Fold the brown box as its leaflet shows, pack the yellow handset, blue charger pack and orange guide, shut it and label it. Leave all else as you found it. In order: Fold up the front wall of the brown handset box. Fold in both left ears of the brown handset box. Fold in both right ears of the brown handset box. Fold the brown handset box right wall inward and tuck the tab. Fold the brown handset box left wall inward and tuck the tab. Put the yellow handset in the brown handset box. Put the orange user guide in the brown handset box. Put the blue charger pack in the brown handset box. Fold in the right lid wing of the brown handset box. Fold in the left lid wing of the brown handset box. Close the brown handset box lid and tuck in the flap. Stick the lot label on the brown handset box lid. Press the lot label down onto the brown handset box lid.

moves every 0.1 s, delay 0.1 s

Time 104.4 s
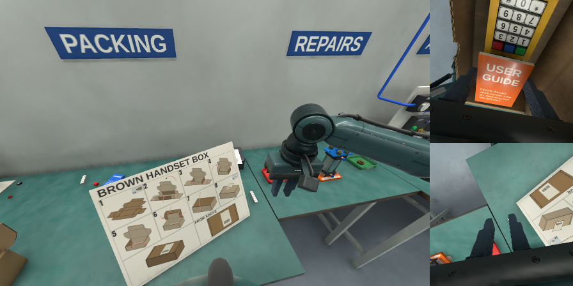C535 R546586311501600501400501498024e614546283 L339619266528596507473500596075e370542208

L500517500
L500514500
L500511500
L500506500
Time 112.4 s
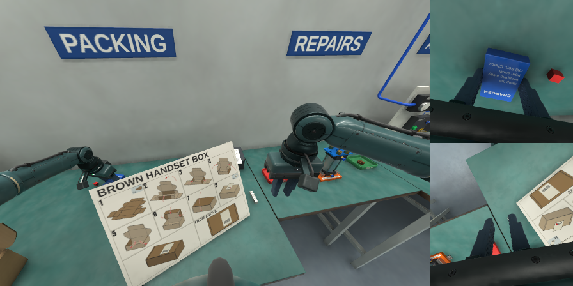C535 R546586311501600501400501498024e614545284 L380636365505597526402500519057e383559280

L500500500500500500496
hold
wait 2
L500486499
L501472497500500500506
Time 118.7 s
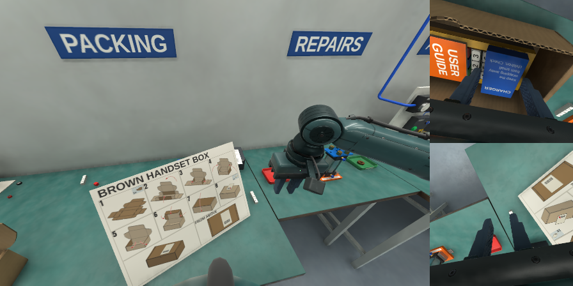C535 R552586316500599514400500498032e617546280 L316623261493596525403500474064e374546200

R558491538536501503500 L520464501503500501500
R557489539536501502500 L535475514508500501500e516495472
R554489536534501502500 L548486526513500502500
R535492522522500501500 L555491534515500502500
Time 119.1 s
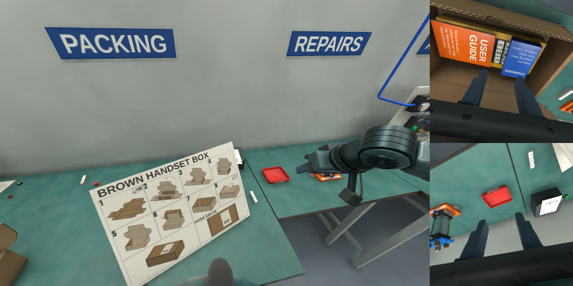C535 R576581331497580560400497499044e632545252 L327611264492594533403500474044e378541192

R514497508509500500500 L557492535515500502500e516503479
L556493535515500502500e513504483
Re499501501 L553493532514500502500e510505488
L535494521509500501500
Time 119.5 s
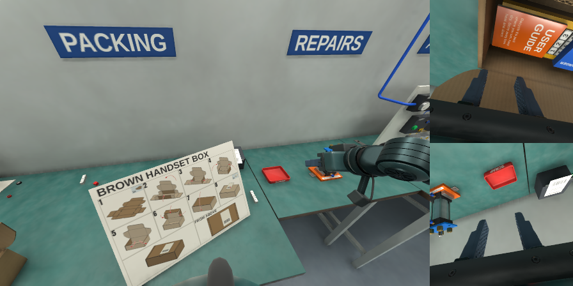C535 R582579335496571571400497498044e635544241 L353606280488583554404503474044e386542182

L513498508
L501501501
hold
R500500500
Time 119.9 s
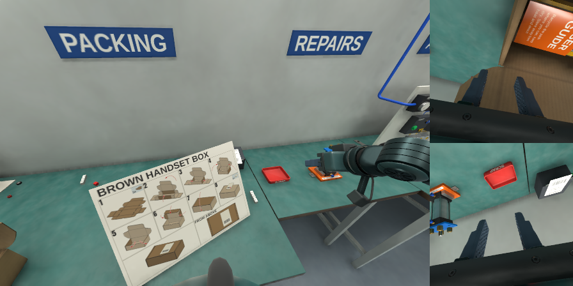C535 R582580335496571571400497498044e635544241 L356606282488582556404503474044e386542181

B500501500
B499503501
B497506502
B496509503
B495511503
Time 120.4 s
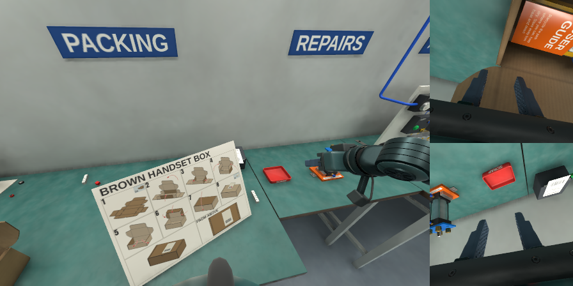C535 R582580335496571571400497498044e635544241 L356606282488582556404503474044e386542182

B495513504
B494515504
B493518505
B491520506
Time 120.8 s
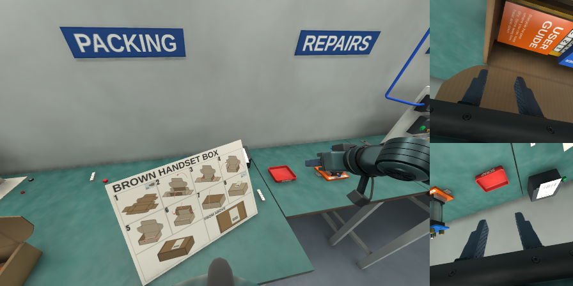C535 R582580335496571571400497498044e635544241 L356606282488582556404503474044e387542182

B490522507
B490524507
B489526508
B488528509
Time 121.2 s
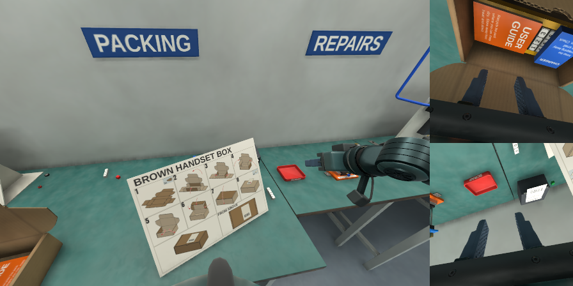C535 R582580335496571571400497498044e636544242 L356606282488582556404503474044e387542182

B487529509
B487531509
B486533510
B486535510
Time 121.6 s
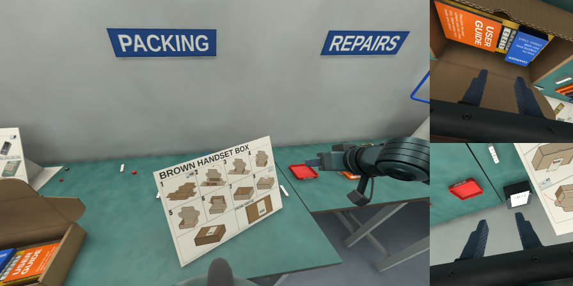C535 R582580335496571571400497498044e636544242 L356606282488582556404503474044e388542182

B485536511
B484537511
B483538512
B483539512
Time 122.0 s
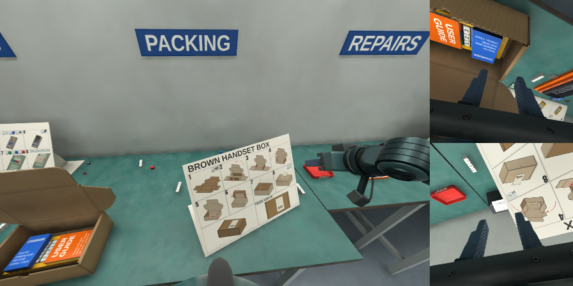C535 R582580335496571571400497498044e637544242 L356606282488582556404503474044e388542183

B483540512
B483540512
B483541512
B482541513
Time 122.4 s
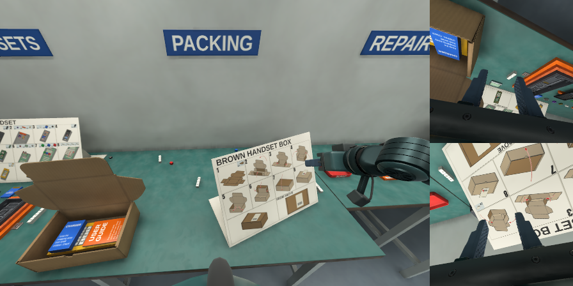C535 R582580335496571571400497498044e634544241 L356606282488582556404503474044e386542181

B482542513
B482542513
B482542512
B482541512
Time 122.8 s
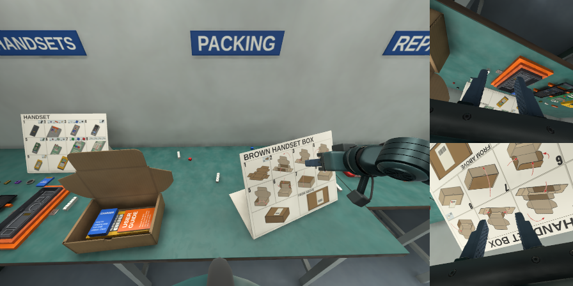C535 R582580335496571571400497498044e635544241 L356606282488582556404503474044e386542181

B483541512
B483541512
B483540512
B483539512
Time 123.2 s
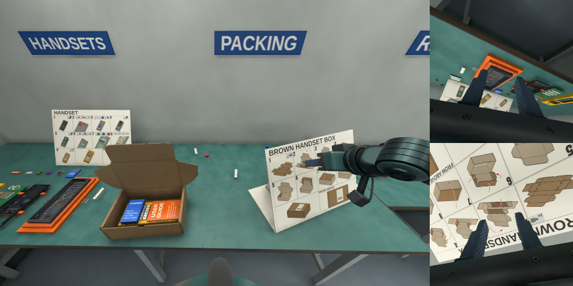C535 R582580335496571571400497498044e635544241 L356606282488582556404503474044e386542181

B483538512
B484537511
B485536511
B485535511
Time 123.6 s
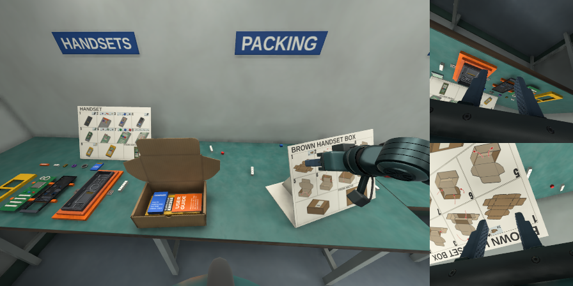C535 R582580335496571571400497498044e635544241 L356606282488582556404503474044e386542182

B486534510
B487532509
B487530509
B488528509
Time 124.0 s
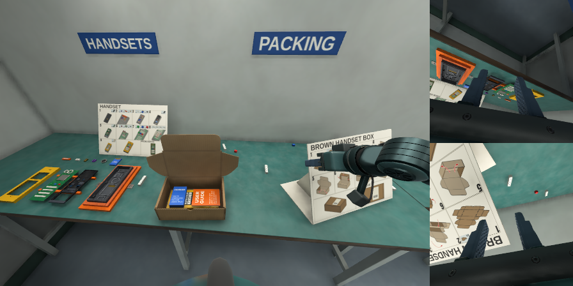C535 R582580335496571571400497498044e635544241 L356606282488582556404503474044e386542181

B489526508
B490525507
B490523507
B491520506
